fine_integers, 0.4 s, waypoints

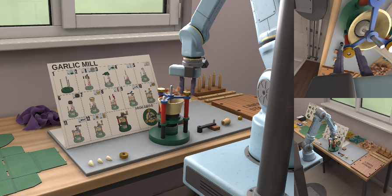R 441 -16 948, 0 0 -100, 82 58 0, 27. Base. Camera -412 693 1252, 81 -50 -29, -52 -85 1
44127,-1606,94830,-14452,-27887,-46,2685,0,0,0

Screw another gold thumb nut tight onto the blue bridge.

43996,-426,94721,-25508,-18358,-52,2110,0,12,0
